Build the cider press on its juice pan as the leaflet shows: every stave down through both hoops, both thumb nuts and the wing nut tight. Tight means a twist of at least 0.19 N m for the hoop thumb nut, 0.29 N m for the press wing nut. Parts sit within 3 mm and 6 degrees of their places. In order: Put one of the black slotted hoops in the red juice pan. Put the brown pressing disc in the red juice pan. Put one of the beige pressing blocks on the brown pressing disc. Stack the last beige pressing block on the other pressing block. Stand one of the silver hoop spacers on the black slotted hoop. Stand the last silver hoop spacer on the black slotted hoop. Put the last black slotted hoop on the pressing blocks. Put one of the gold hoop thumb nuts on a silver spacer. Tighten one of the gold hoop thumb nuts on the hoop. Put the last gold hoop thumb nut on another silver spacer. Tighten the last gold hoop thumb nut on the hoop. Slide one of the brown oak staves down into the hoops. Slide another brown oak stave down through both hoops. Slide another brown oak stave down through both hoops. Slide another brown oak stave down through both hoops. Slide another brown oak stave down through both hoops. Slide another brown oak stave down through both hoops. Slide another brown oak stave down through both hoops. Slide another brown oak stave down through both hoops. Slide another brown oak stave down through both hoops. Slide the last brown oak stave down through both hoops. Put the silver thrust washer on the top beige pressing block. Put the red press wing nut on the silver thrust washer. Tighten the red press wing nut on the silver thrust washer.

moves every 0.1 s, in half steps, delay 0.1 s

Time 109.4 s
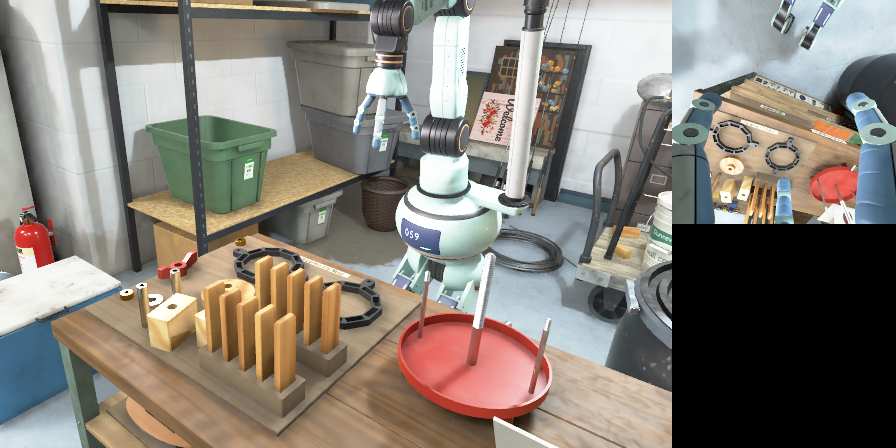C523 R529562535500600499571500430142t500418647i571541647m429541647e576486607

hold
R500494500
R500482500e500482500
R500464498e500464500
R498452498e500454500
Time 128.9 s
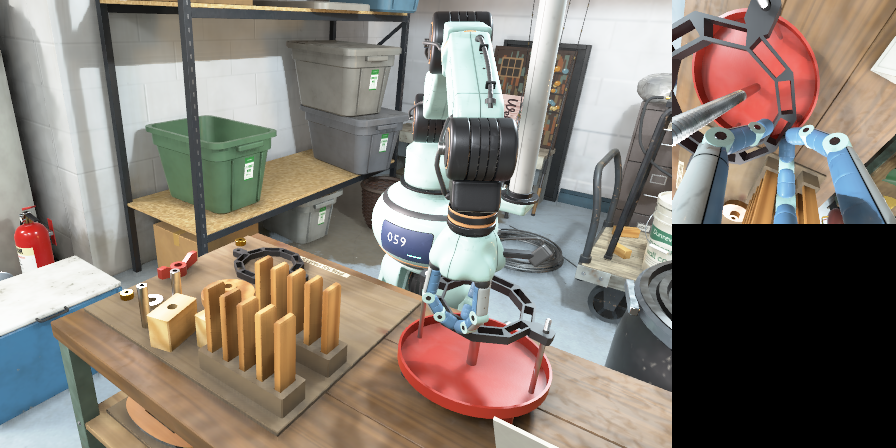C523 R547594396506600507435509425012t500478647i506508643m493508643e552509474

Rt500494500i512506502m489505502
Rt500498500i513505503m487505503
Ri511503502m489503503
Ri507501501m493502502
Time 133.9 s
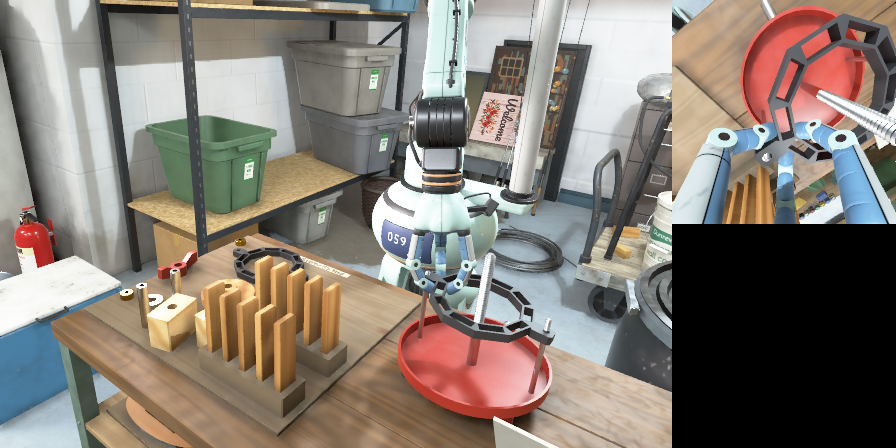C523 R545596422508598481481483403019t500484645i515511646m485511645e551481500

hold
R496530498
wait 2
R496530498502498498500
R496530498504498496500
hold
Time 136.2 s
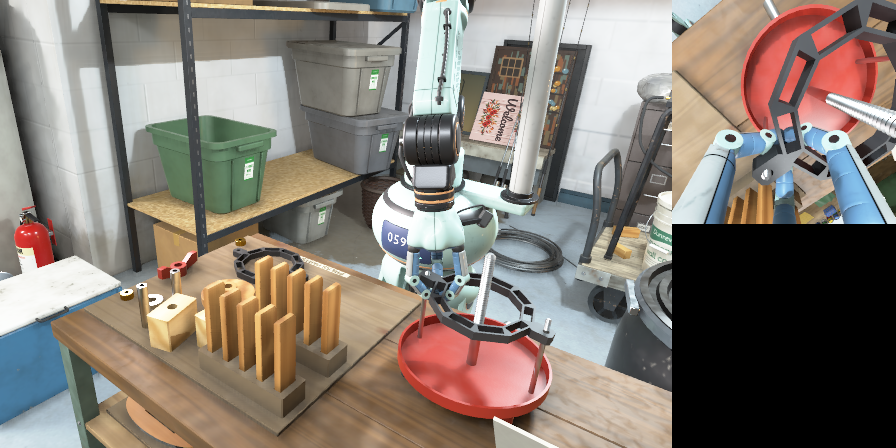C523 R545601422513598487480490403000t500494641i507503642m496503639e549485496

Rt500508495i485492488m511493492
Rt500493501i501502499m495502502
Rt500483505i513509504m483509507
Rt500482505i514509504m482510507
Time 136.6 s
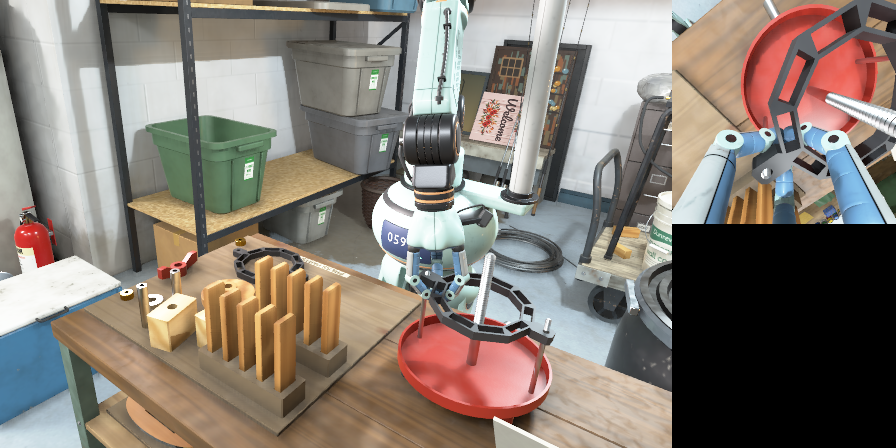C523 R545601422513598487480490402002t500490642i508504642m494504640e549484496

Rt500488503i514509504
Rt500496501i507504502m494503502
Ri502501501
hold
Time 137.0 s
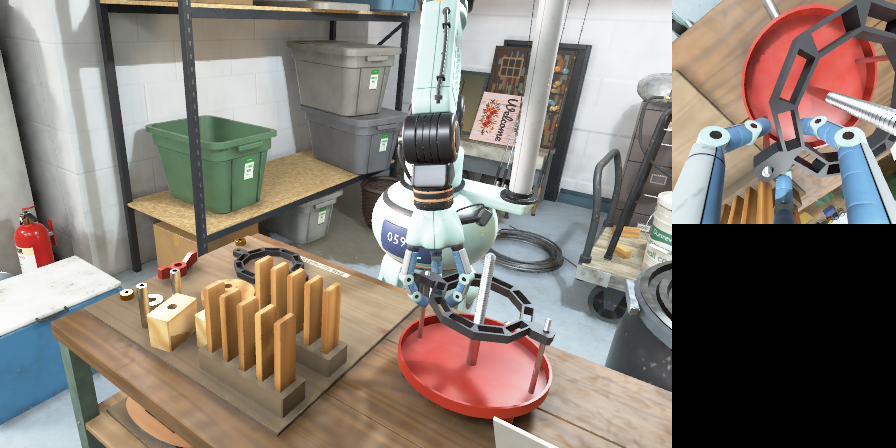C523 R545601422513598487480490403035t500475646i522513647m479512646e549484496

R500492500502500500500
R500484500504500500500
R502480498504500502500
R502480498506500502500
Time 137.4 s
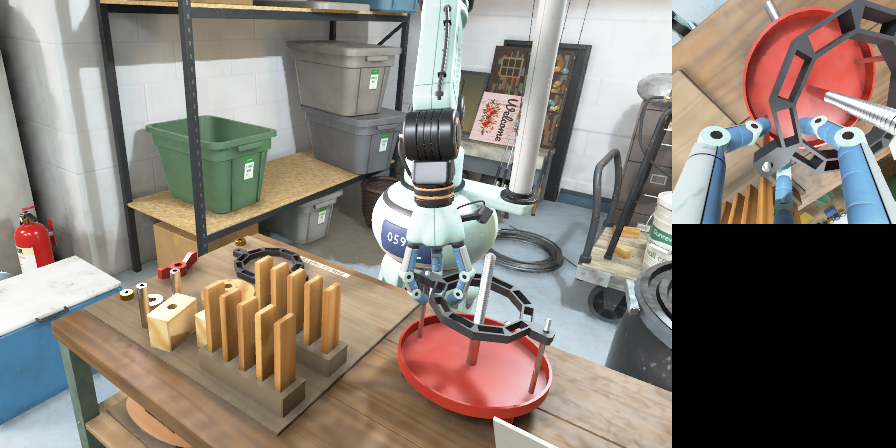C523 R545599422513599488480491402034t500475647i522513647m478512647e549484496

R502482498508498502500
R502484498510498504500
R502486496512500507500
R502488496512500507500
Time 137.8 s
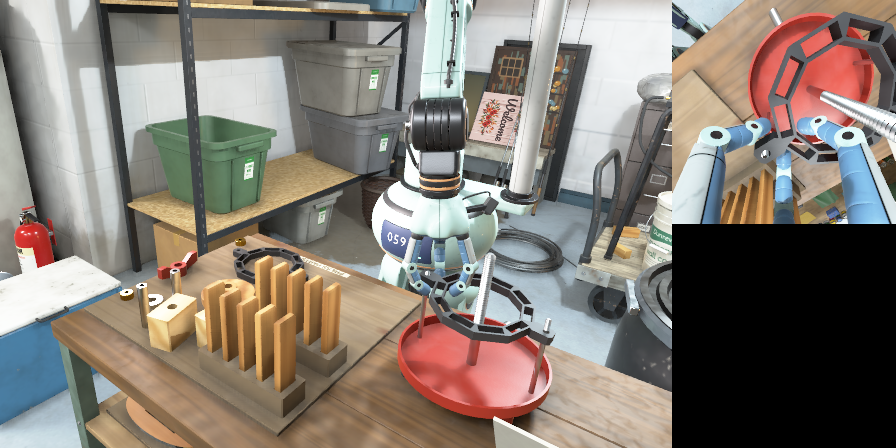C523 R545595422510599494481496402034t500475647i522513647m478512647e550484496

R500492496508498504500
R500498498
hold
hold
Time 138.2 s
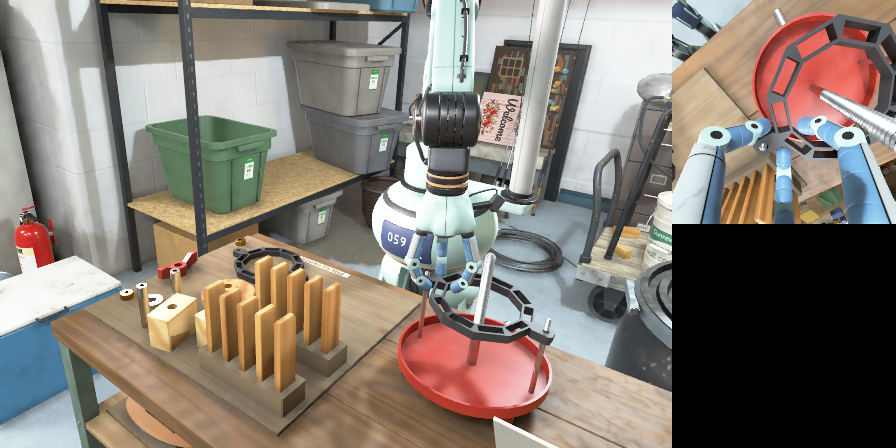C523 R545593422507600500482501402034t500475647i522513647m478512647e551485495

hold
hold
R500502502
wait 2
R502502500t500506500i494497500m505497500
R502502498t500512500i489494500m511494500
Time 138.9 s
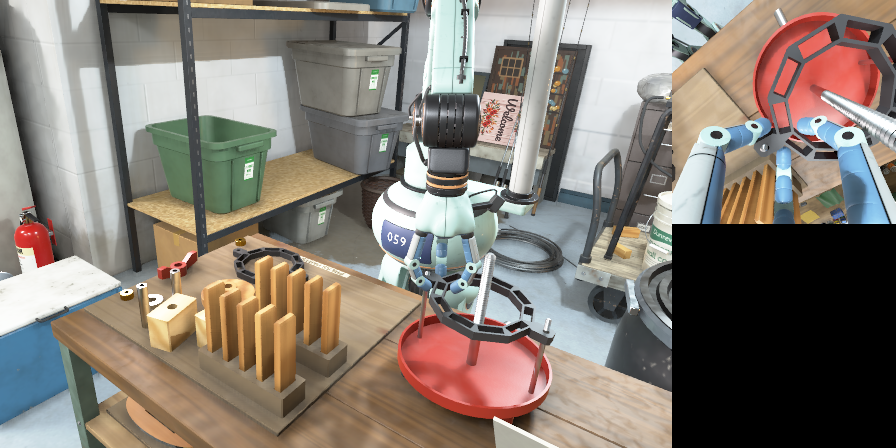C523 R545594422507600500482501402034t500475647i522513647m478512647e551485495

Rt500512500i489493500m511494500
Rt500504498i495497497m505497497
Rt500514491i483490488m517490488
Rt500524484i472483476m529483476
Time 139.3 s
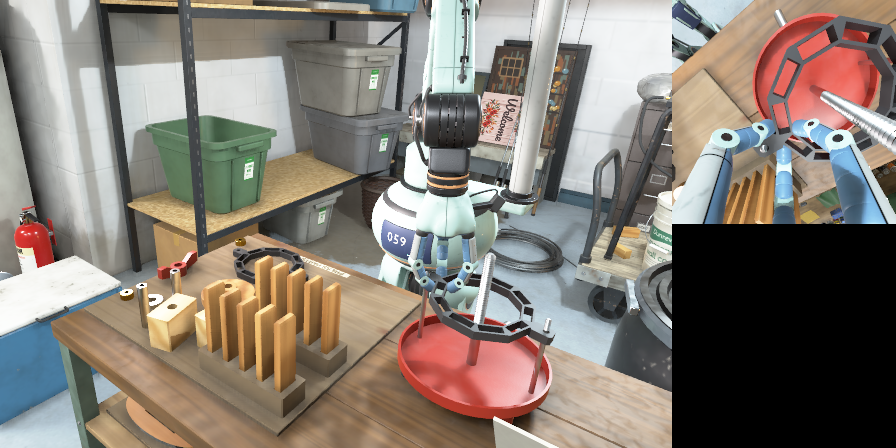C523 R545594422507600500482501402023t500480648i516509648m483510648e551485495

R500500500t500528482i468481473m533481473
hold
Ri469482475
Rt500526484
R500496500
R498494500
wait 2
R498498500
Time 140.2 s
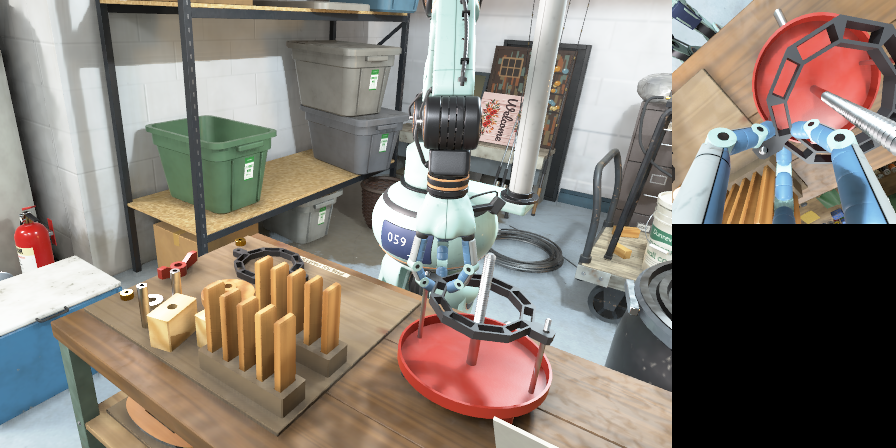C523 R545594422507600500482501402020t500482646i514508646m484509646e551485494

R498504500
R498508500
R498512500
R498516500m531481475
R498520502
R498524502
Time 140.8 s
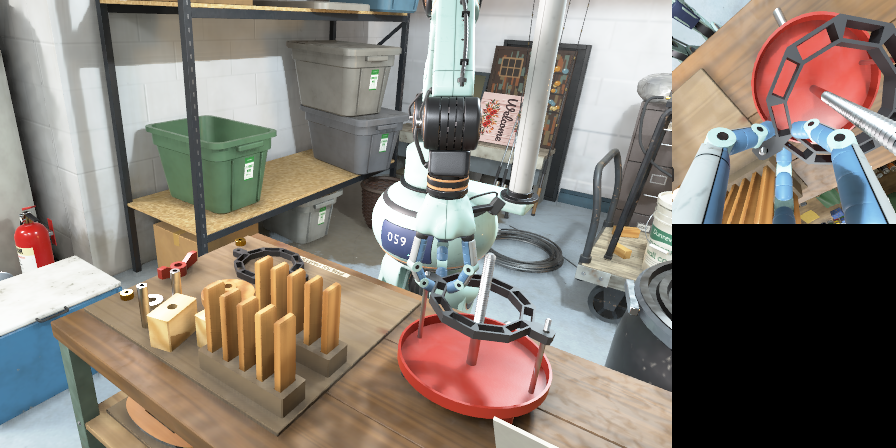C523 R545594422507600499482500402019t500482645i514508645m484509645e551485494

R498528502
R496532502
R496536502
R496540502
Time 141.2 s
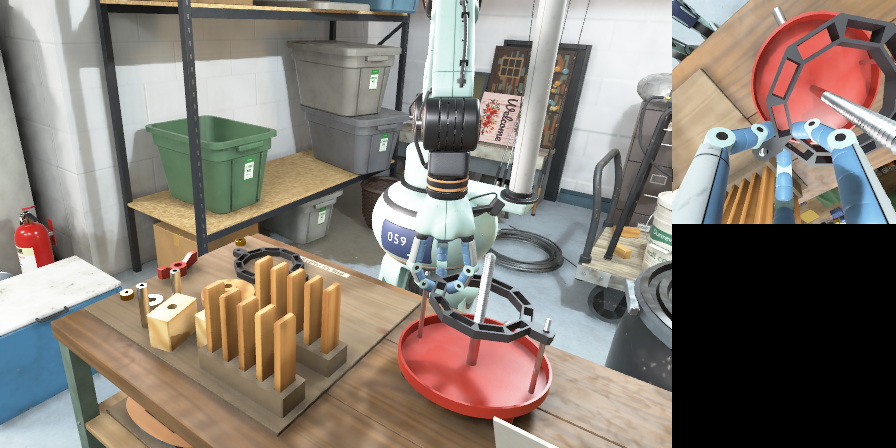C523 R545595422507600499482500402019t500482645i514508645m485509644e551486494

R496542502
R496542502m531482478
hold
hold
R500544504
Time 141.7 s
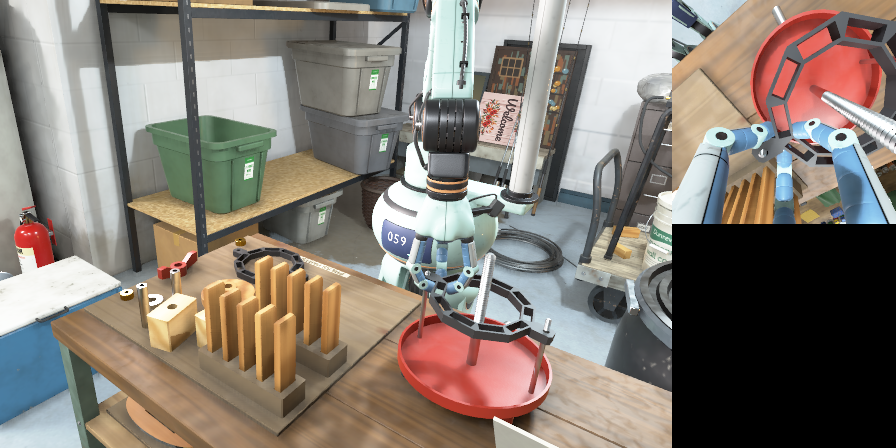C523 R545595422507600498481500402019t500482644i515508644m485509643e551486494

R502546504
R502548504
R502550504
R502554504
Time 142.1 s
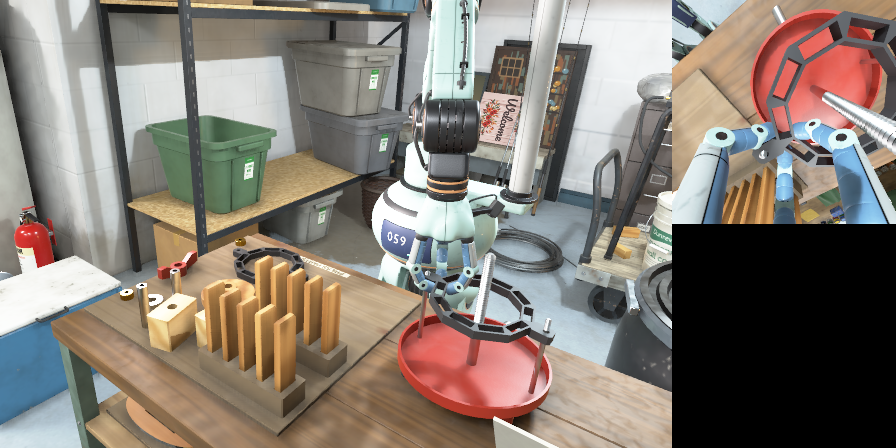C523 R546596422506600498481499402019t500483644i514509644m485510643e551486494

R502554502
R502556502
R502554502
hold
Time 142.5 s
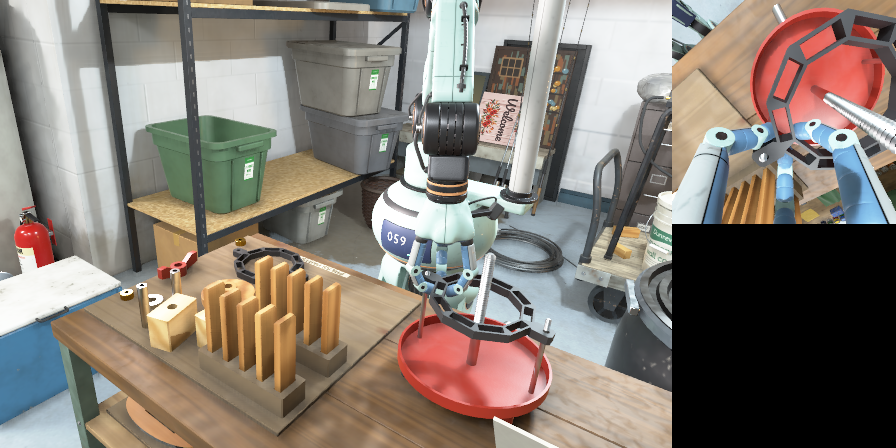C523 R545597422506600498481499402019t500483643i514509644m485510642e551486493

hold
R498504492500500500500t500524487m530481481
hold
hold
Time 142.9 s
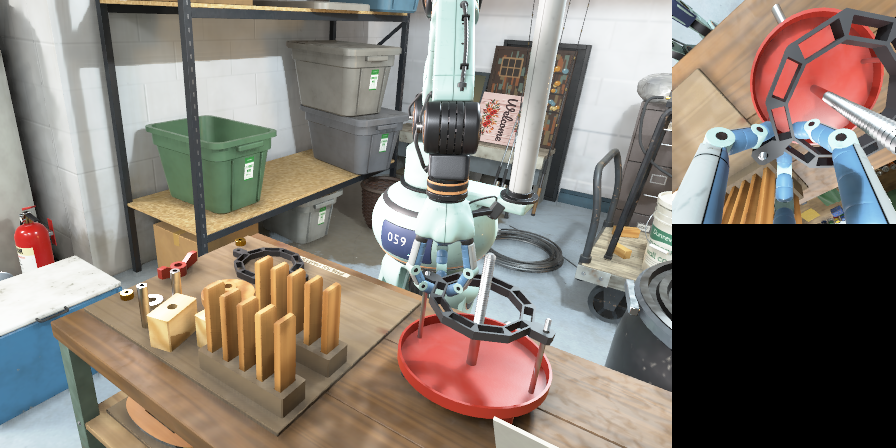C523 R545596421506600498481499402019t500481645i514507645m485508643e551486494

R500508498t500528484i469484476m530484479
hold
Rt500515493i483491490m517491491
Rt500499500i499500500m501500500
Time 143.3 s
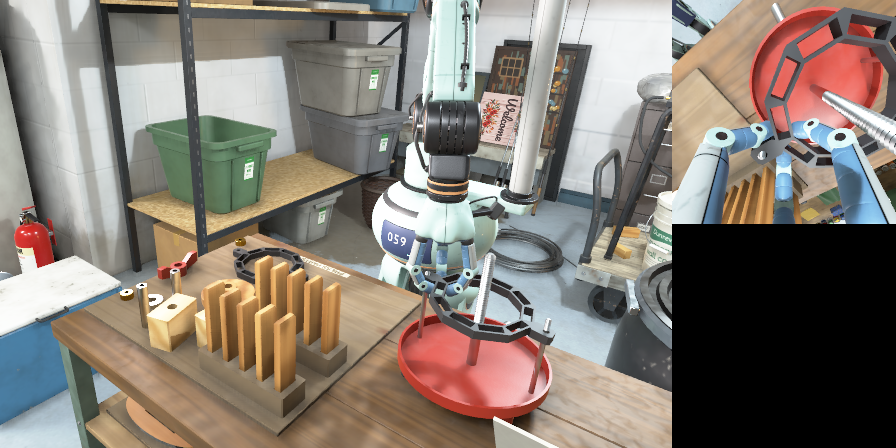C523 R545596422506600498481499402019t500481645i515507645m485509643e551486494

Rt500498500i502501500m499501500
Rt500498500i502501500m498501500
Rm499501500
hold
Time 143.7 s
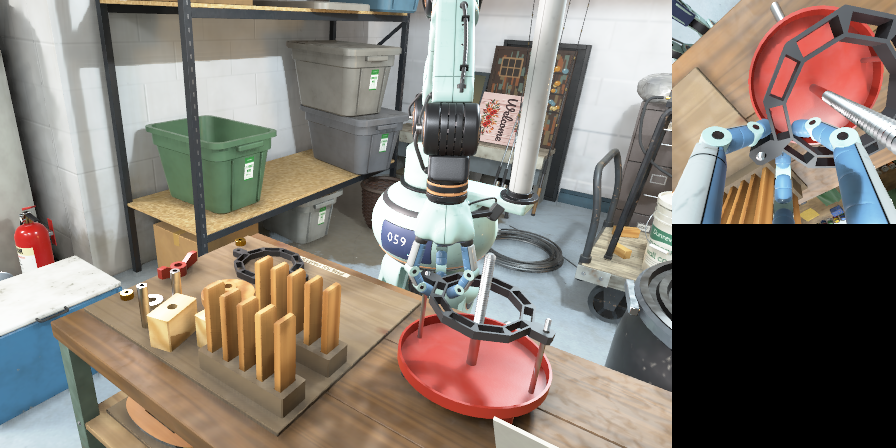C523 R545597421506600498481499402026t500477646i517508645m482509644e551486494

R500496500
R500482500t500501499m501501500
R500472500500498500500
R498472502502494500500
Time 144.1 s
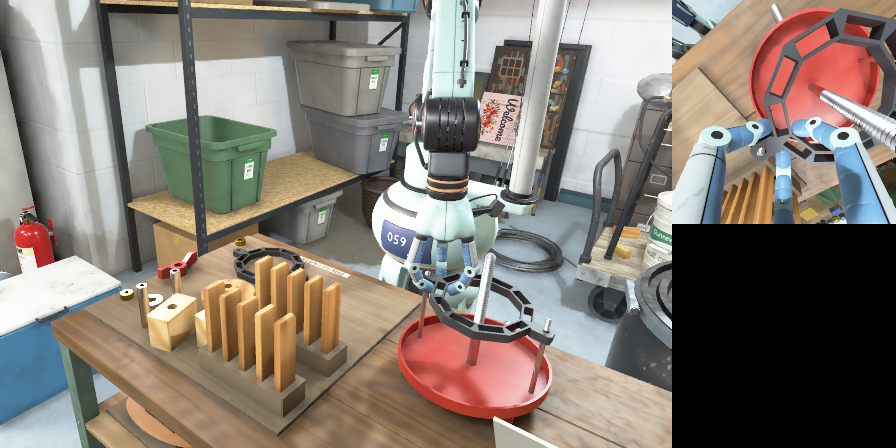C523 R545594421506600498481499402026t500476646i517508645m482510644e551485495

R496478502502484500500
R494488506502472502500m501499500
R494496508502462502500t500499500i503503500m499501501
R494498508504458502500t500498501i504503501m497502502
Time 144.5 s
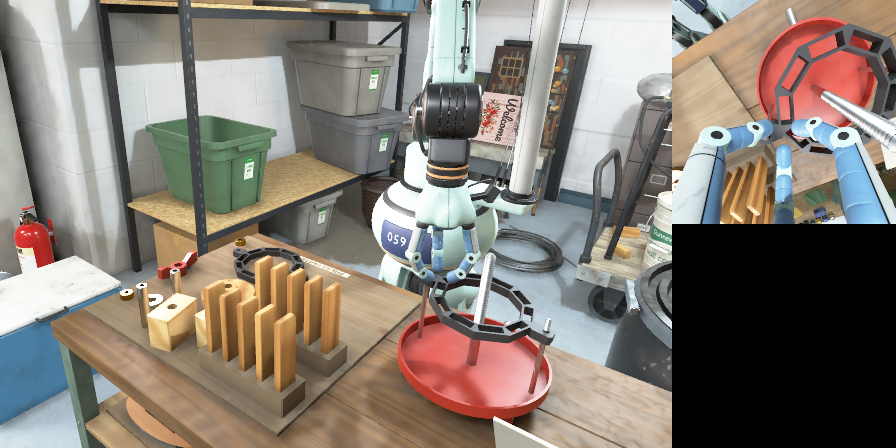C523 R544590422505600500497500400025t500478645i517509645m483510644e552484496

R492498506504460502500i504503501m496502502
R494496506502460502500t500498501i502502501
R494498508502460500500m498501501
R496500506504460502500
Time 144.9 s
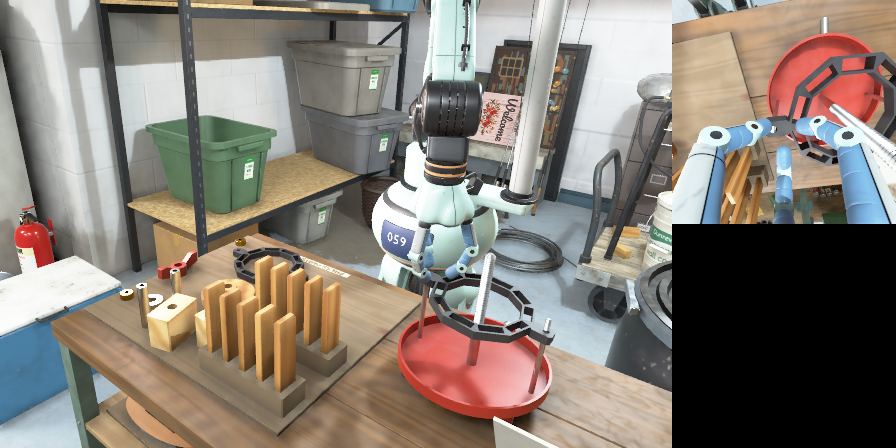C523 R542589423503600503528502404032t500475646i521512646m479512646e551484496

R498500502504460502500
R498500502502458502500
R498502504502458502500
R498502504502460502500
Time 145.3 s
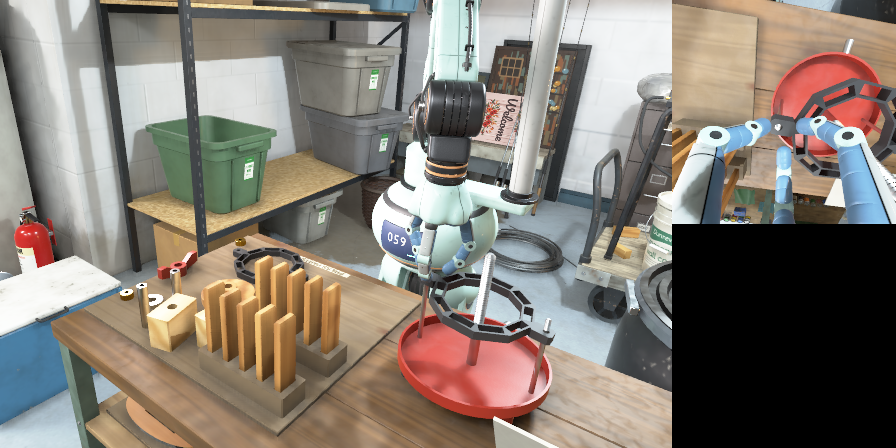C523 R542589424500600505557504418033t500475646i521512647m479512646e552484496

R498504502502464502500
R500508500502472500500
R500514500502482500500
R500520502502492500500
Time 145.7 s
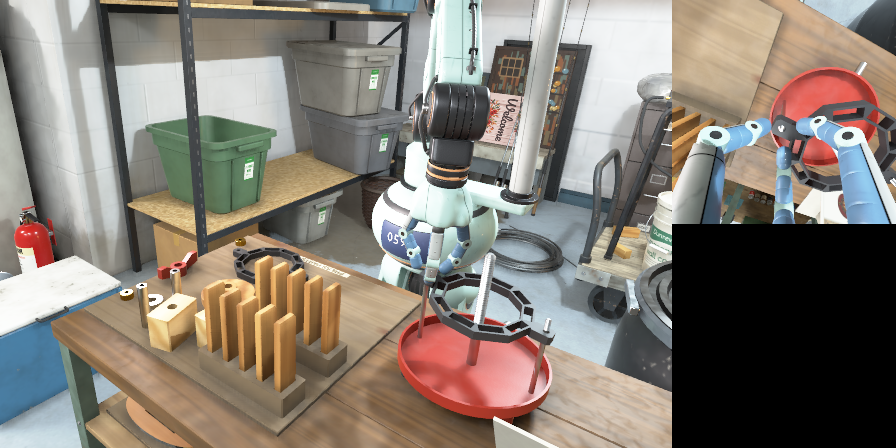C523 R541590425498600507575506434033t500475646i521512647m479512646e552484495

R500518502
hold
hold
Ri501501500
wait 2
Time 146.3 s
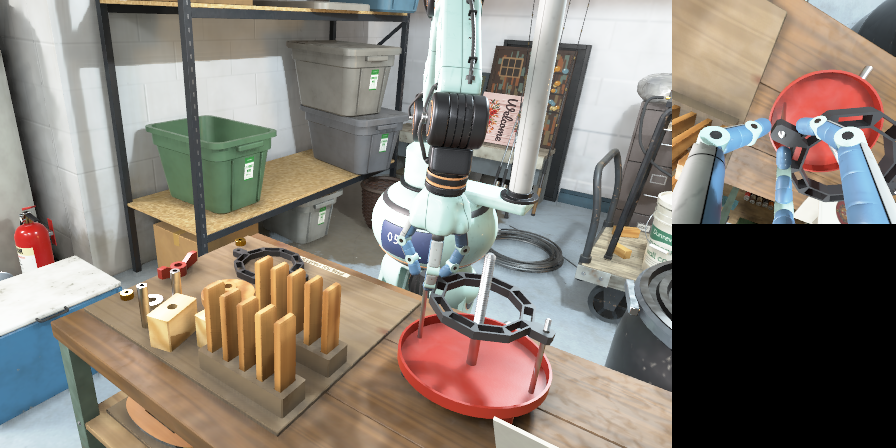C523 R541593425498600507576506436034t500475646i522512646m479512646e552486494

hold
R502502500
hold
R500502500
R500502498
hold
Rt500505500i495498500m505498500
R500496500t500511500i490495500m510495500
R500492502t500511500i489495500m510495500
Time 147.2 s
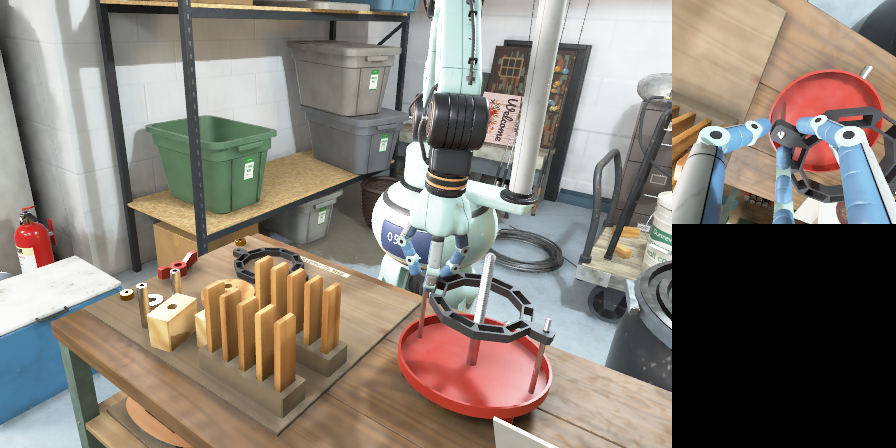C523 R541593425498600507576506436029t500478646i521511647m480511646e552486494

Rt500501499i498500499m503499499
R502496500t500510494i485492491m512493492
Rt500520488i474485481m524486482
Rt500528483i466481473m533482473
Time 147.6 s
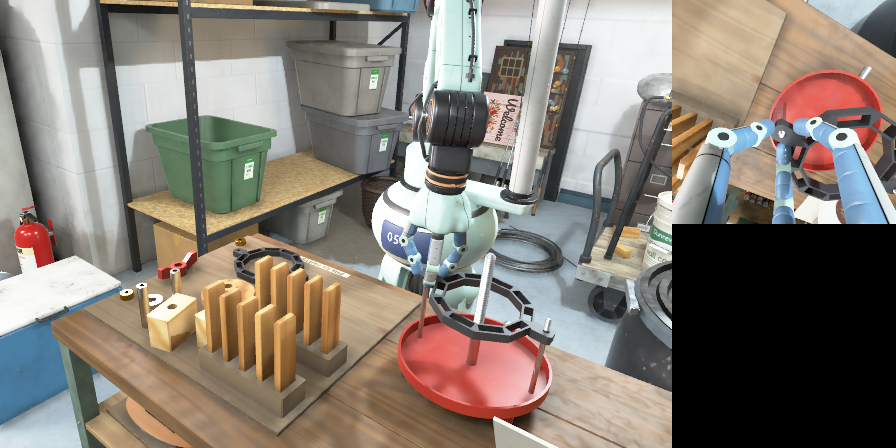C523 R541592425498600507576506436022t500480646i517508646m484508646e552485494

Ri467483474m532484475
Ri468485476m531487477
R502500498m530491479
R502512498t500517489i469489477m530490478
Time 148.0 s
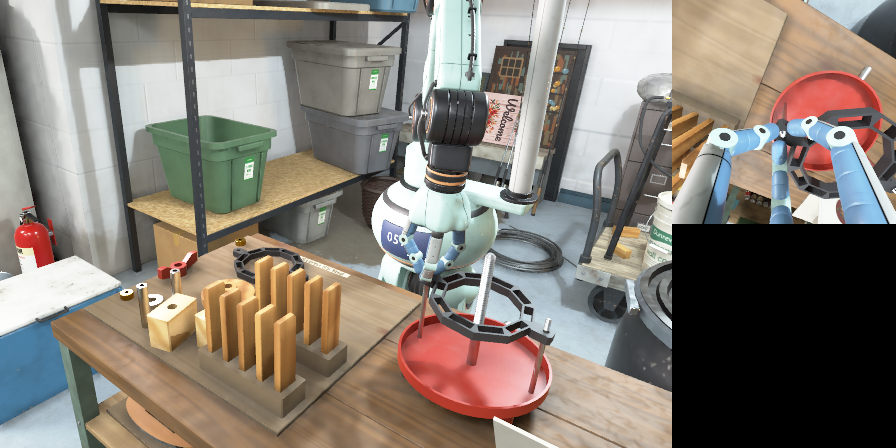C523 R541592425498600507576506436012t500489642i516502644m486502644e552485495

R502520498
R502528498
R502534498
R502542498
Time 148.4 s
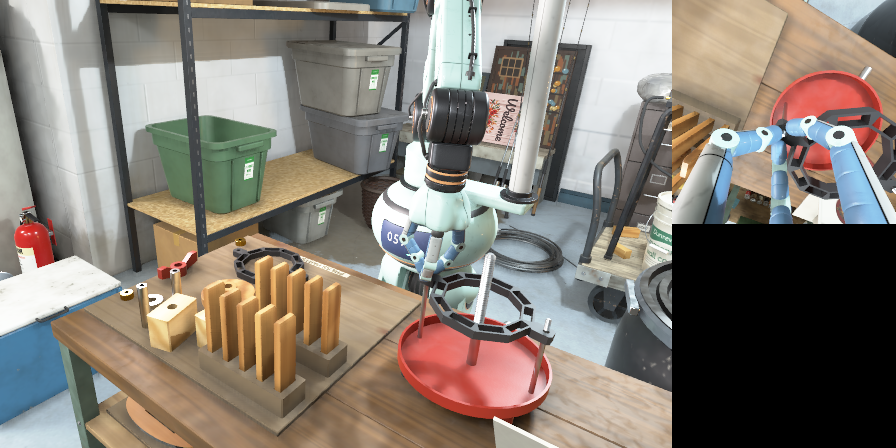C523 R541592425497600507576506436012t500489642i516502644m486502643e552485494

R502550498
R502558498
R502566498
R502576500
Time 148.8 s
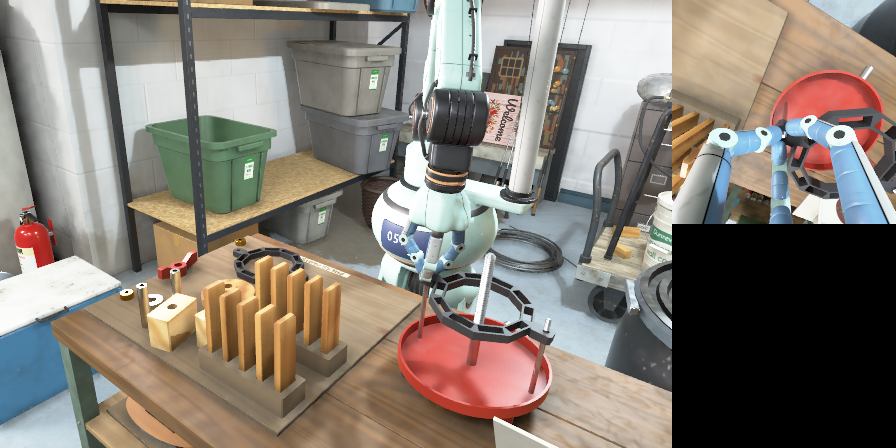C523 R541592425497600506576506436012t500489640i516502643m485502643e552486494

R498506490502500500500
hold
R500488490496500500500
Rt500517490i473494482m521494486
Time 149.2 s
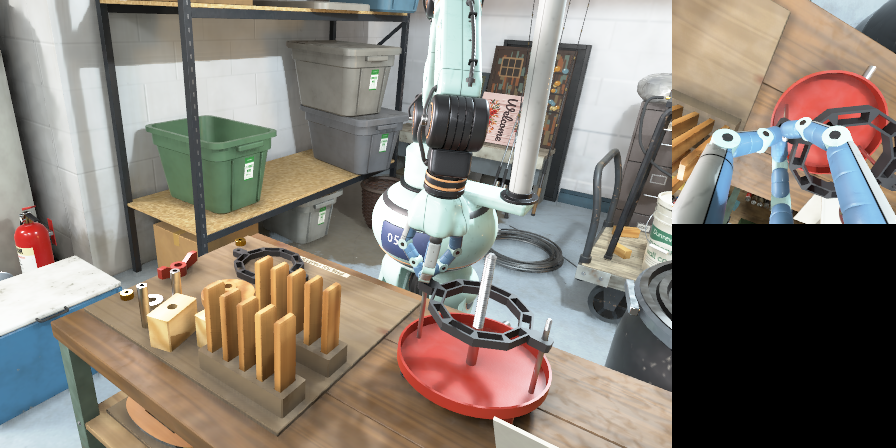C523 R540594425496600508576508436003t500491641i511497641m494497639e552486494

hold
Rt500513492i480495488m517494489
Rt500505497i493499496m506498496
Rt500499499i501501500m500500499
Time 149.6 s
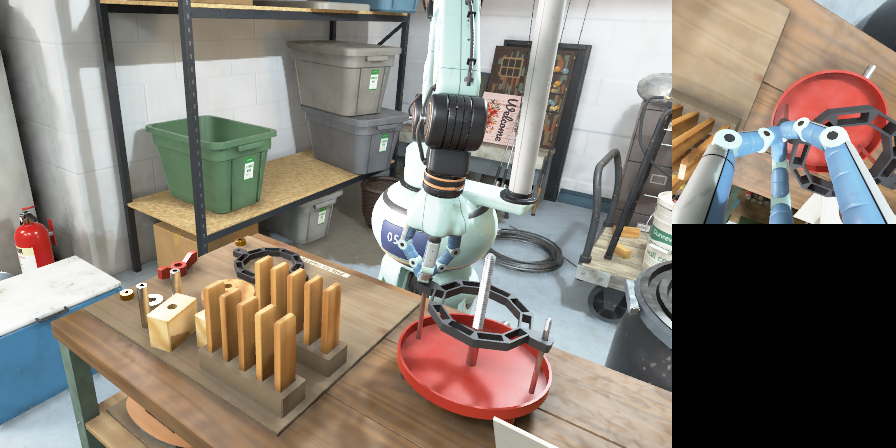C523 R540594425496600507576507436003t500490642i510497641m493498640e552486494

Rt500497499i503502499m498502499
Rt500496499i503503499m496503500
Rt500490502i509509503m489510504
Rt500487504i508513505m488512506
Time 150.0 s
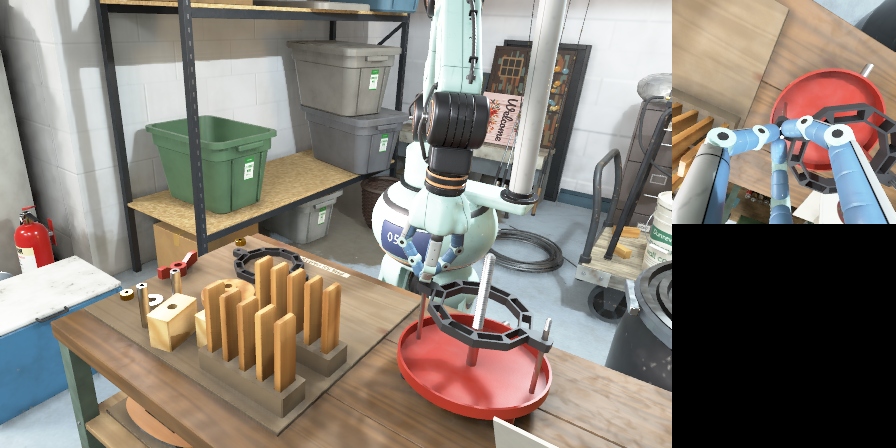C523 R540593424497600507576507436011t500485642i514499641m490500640e552486494

Rm491510505
Rt500496502i503507502m495506503
R502504500
R504508500498498500500i501502501m498502501
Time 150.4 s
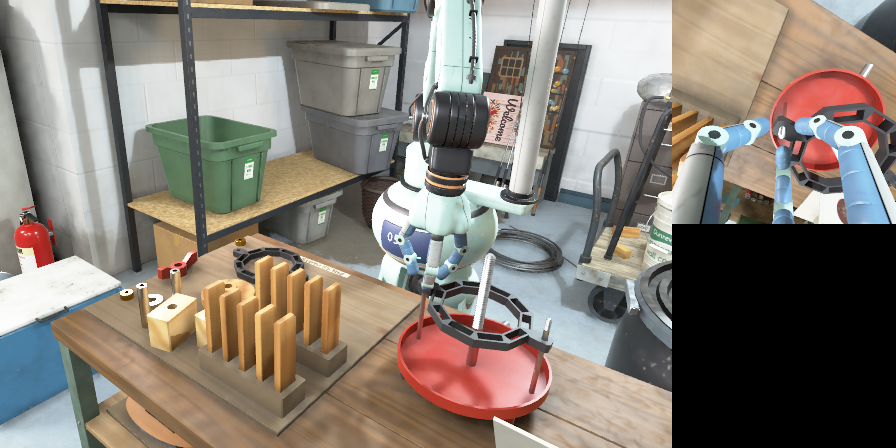C523 R541593424497600507576507436034t500474646i522511646m479511646e552486494

R504510500498498502500
R504508500
Ri500501500
hold
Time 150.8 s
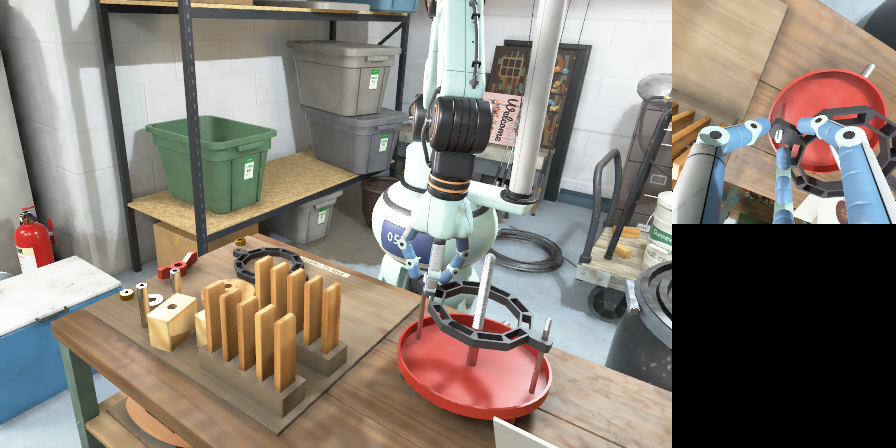C523 R541595424496600506577507436035t500474646i522512646m478512646e552486493

hold
R496502500
R494504500
R494510502
R498512502
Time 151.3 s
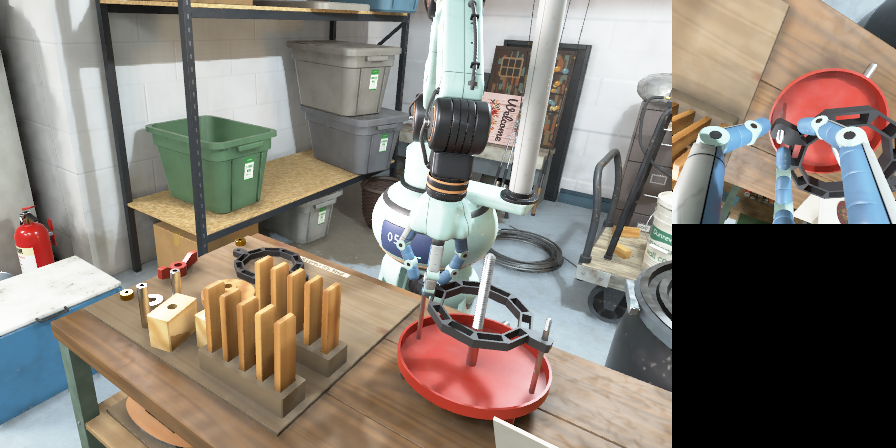C523 R541595424496600506577507436035t500474646i522513646m478512646e552486493

hold
hold
hold
R500502500t500512500i490494500m510495500
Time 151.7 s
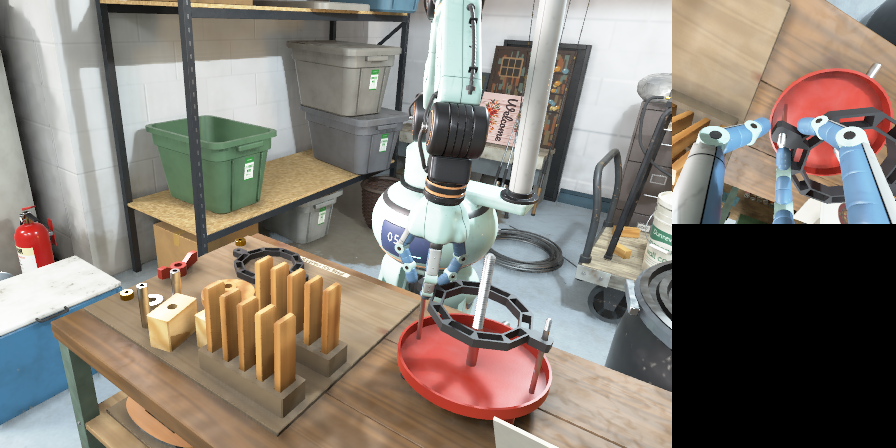C523 R540597424496600506577507436035t500474646i522513646m478512646e552487493

hold
Rt500512500i490494500m511494500
Rt500505497i493496496m505497497
Rt500516490i479488486m519489487
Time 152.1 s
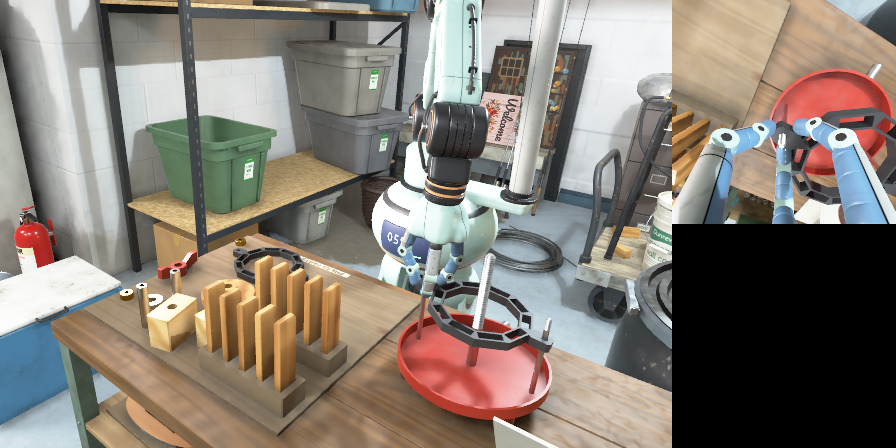C523 R540597424496600506577507436023t500482648i518510648m483509648e552487493

Rt500525483i468482474m530483475
Rt500521487i473486480m525487481
Rt500522487i472487480m526488482
Rt500523486i469485478m528486480
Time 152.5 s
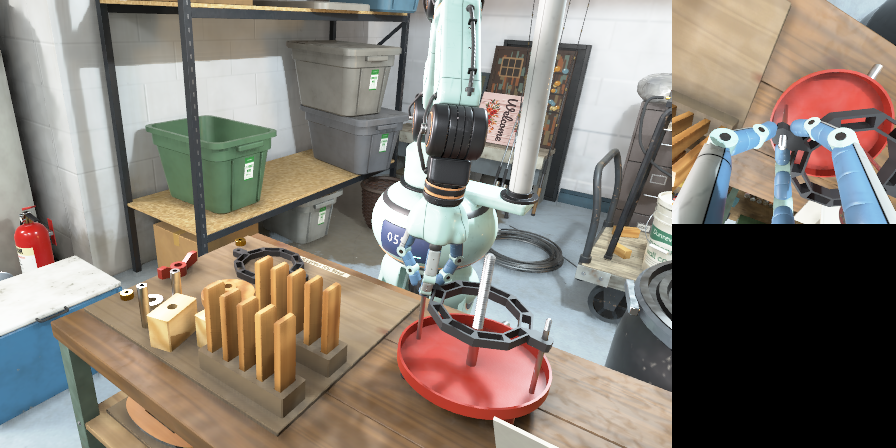C523 R540597425496600506577507436018t500483646i517508646m485507645e552487493

Rt500526484i467484474m531485476
hold
R502498498498500500500
R502502498496500498500
R502506498
R502508498498500496500
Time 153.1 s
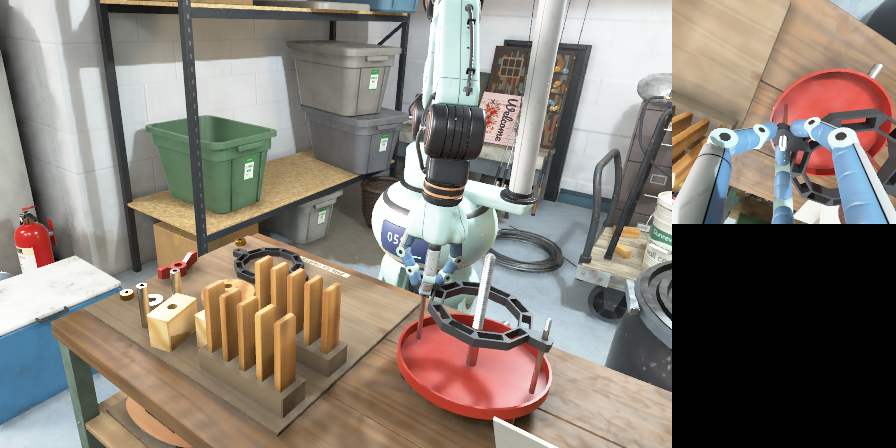C523 R540597425496600504577505436018t500484645i516507645m485507645e552486493

R502512498496500496500
R502514498
R502514498496500498500
R502508498496500496500
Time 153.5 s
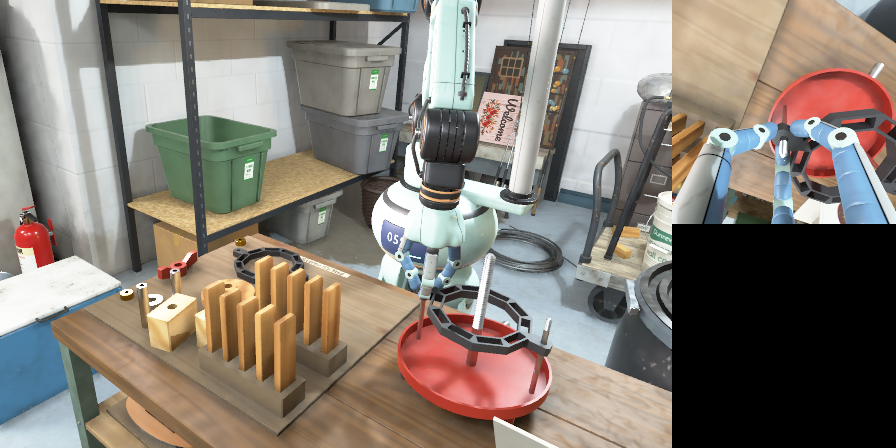C523 R540600425499600502577503436018t500484645i516507645m485507645e551487493

R502508498496500496500i466485475m532486477
R502508498496500496500
R502508498
hold
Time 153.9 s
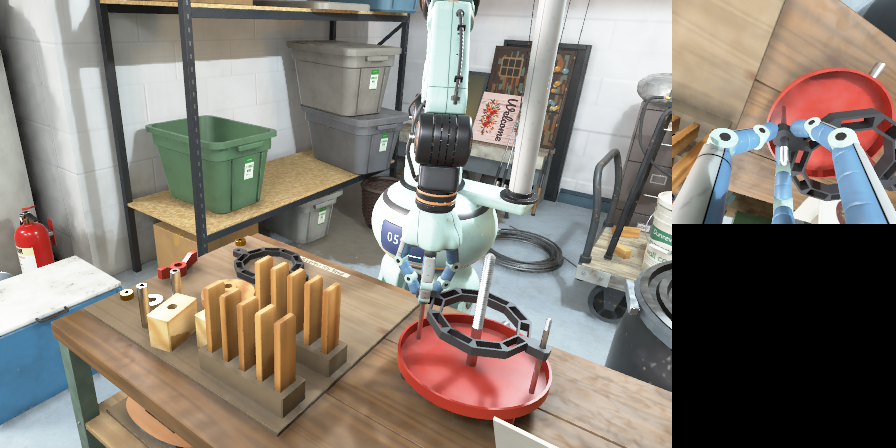C523 R540601425501600501577500437017t500485645i516508645m485507645e550487493

hold
hold
R502508496502500502500
R502514496504500504500
R502518496504500506500
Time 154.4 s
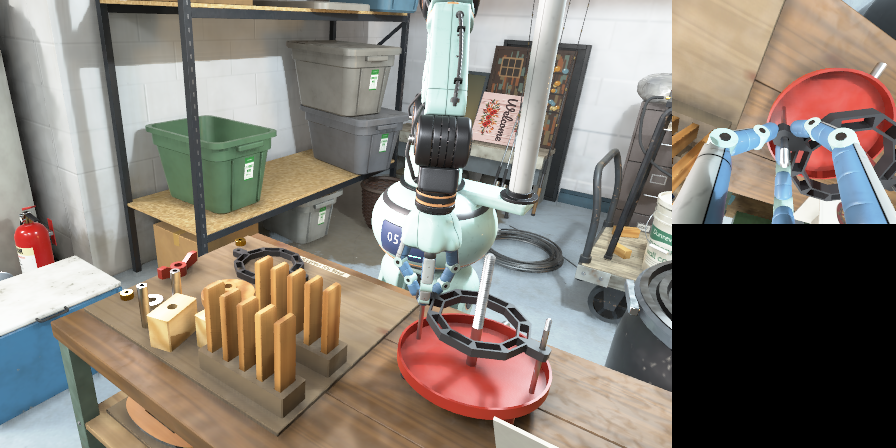C523 R540602425500600501577501436017t500485645i516508645m485507645e550487492

R502516498504500506500t500524486i466486474m532486476
R502518498504500506500
R502520498504500506500
R502518498504498508500
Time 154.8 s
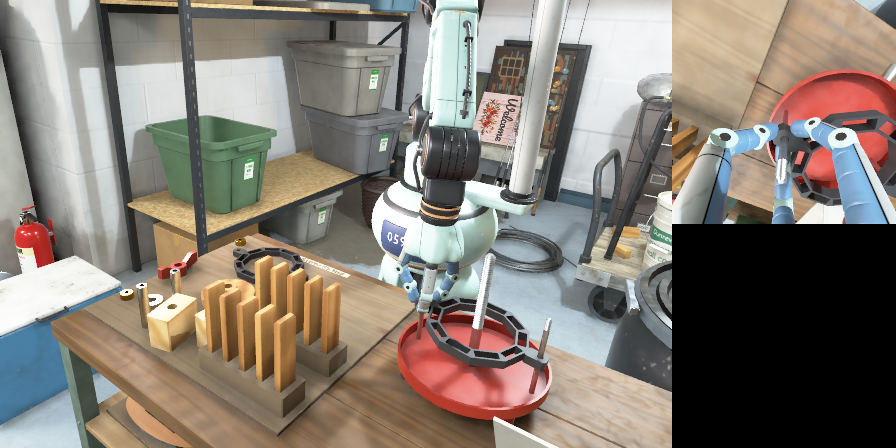C523 R540606425496600504577506437018t500485645i516508645m485507645e551490489

R502518498506500508500
R502518498506500506500
R500518498506500506500
R500518500504500508500
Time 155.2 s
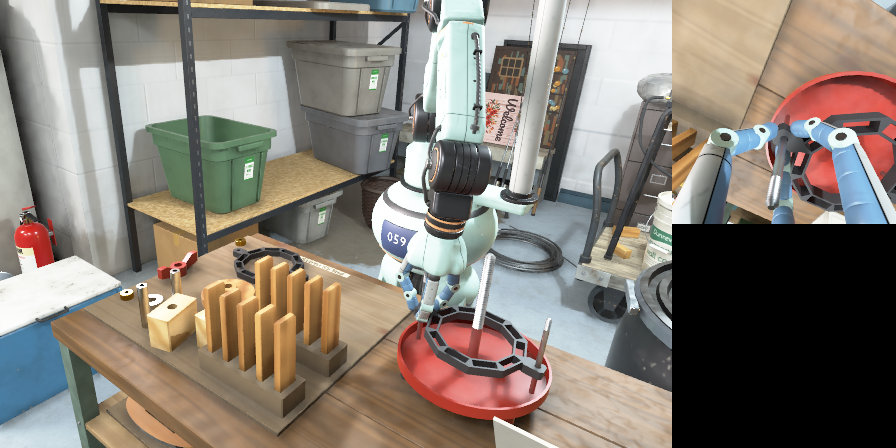C523 R540610425491599508577512437018t500484645i516508645m485507645e552493486

R500518500504498508500
R500512500t500518489i470489480m527490482
R500504500502500502500t500515492i473491484m524492486
Rt500517490i472490482m526491484
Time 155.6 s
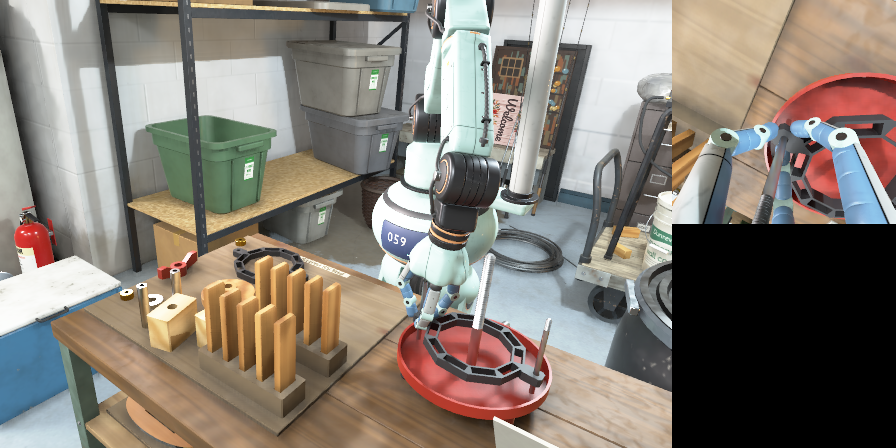C523 R540613425486599510577517438017t500485645i516508645m485507645e553495484

Rt500516491i473491483m525492485
Rt500512494i480492489m519493490
Rt500504498i492497497m507498497
Rt500499500i501500500m499500500
Rt500497500i502501500m498501500
Rt500495500i503502500m496502500
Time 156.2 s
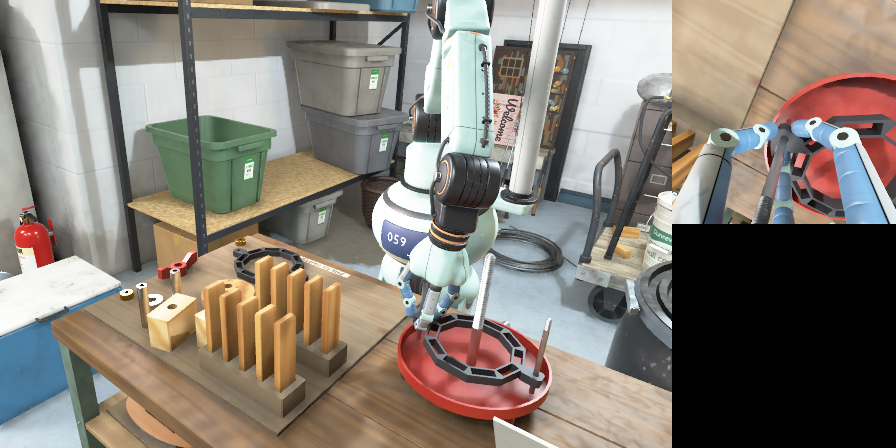C523 R540613425486598510577517438022t500483646i518509646m483508645e554495484

Rt500492500i505504500m495504500
Rt500494501i504504501m496504501
Rt500496501i502502501
hold
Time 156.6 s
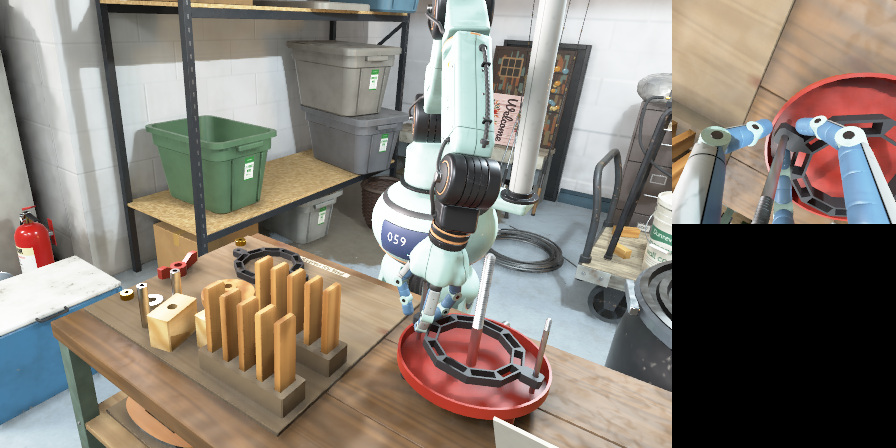C523 R540613425486598510577518438035t500475646i523513646m478512646e554495484

hold
R500484500t500497500i502501500m498502500
R502472500
R513474511496498498500m498501500
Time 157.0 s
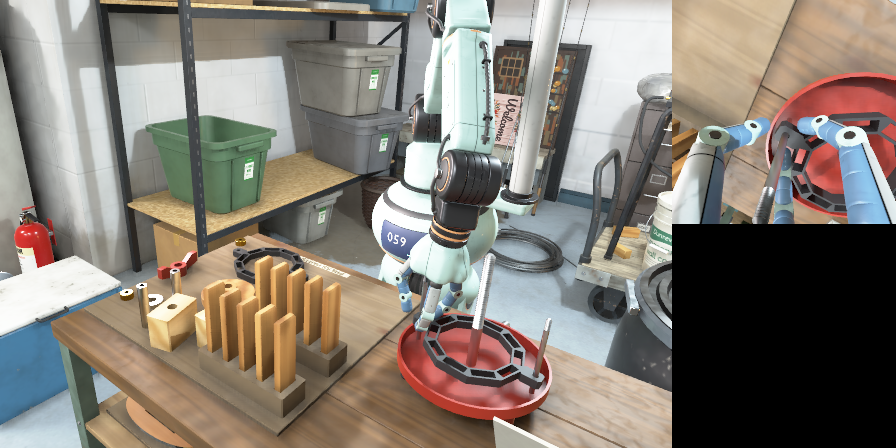C523 R540611425486598510577517438037t500473647i523513647m477513646e554495485

R527482521492496496500i501501500
R539488528488494495500
R545494528486492495500
R549500516486492493500
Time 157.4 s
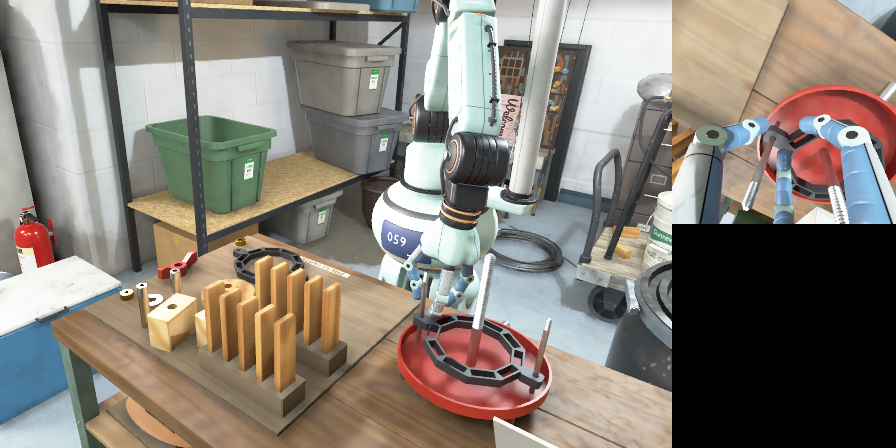C523 R548607430489599501580510441040t500472647i524514647m476514646e557486492

R550504502486492493500
R547508488486492493500
R541512482486494493500
R527518487490496496500
